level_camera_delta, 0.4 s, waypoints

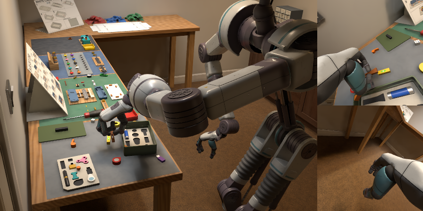R 305 1161 1683, 0 100 1, -71 -1 70, 60, tips 21 18 153, 30 98 155, 6 98 154. L -179 772 1229, -2 100 -2, 95 2 32, 0, tips 24 -43 133, 28 -70 135, 9 -56 78. Base. Camera 1676, 1 45 89, 100 -2 0

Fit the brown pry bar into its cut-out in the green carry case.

R500500499500500500501t501500500i500500500m500500500 L594503508500515498501t500498498i500503498m500501501 B500500500
